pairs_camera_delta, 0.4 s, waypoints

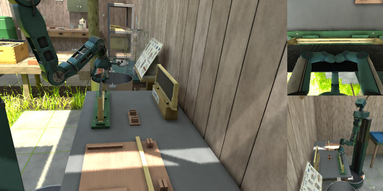R -245 -78 1187, -11 92 37, -36 31 -88, 2, tips 0 -8 130, 7 4 131, -11 6 133. Base. Camera 554, 5 -92 -38

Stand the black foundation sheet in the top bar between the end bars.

position x=-2 y=+41 z=+17 rotation rx=+0.1 ry=+0.2 rz=-0.1 grip=-2 thumb thumb_x=+0 thumb_y=+5 thumb_z=-5 index index_x=-12 index_y=-7 index_z=-12 middle middle_x=+16 middle_y=-9 middle_z=-13 | base forward=+0 left=+0 turn_left=+0.0
